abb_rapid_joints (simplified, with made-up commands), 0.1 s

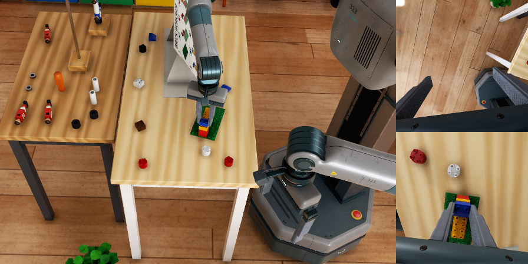R joints 71 39 -95 109 -110 80 26, 537 -178 88, 0 0 -100, 73 -68 0, 30. L joints 106 52 -95 90 100 -98 39, 634 370 404, 0 0 -100, 0 -100 0, 128. Torso joints 760. Base. Camera 1077 724 1365, -31 -53 -79, -89 44 5
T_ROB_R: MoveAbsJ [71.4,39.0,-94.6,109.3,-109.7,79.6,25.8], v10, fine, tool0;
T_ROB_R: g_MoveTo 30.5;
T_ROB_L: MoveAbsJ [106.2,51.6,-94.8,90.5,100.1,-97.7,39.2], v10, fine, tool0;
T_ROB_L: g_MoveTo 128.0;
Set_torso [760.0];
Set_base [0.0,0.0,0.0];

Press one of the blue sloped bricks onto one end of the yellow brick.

T_ROB_R: MoveAbsJ [70.8,38.9,-94.9,108.7,-110.3,79.0,25.5], v30, fine, tool0;
T_ROB_R: g_MoveTo 0.0;
T_ROB_L: MoveAbsJ [106.1,51.5,-94.8,90.4,100.0,-97.7,39.2], v10, fine, tool0;
Set_base [-0.1,-0.1,0.0];
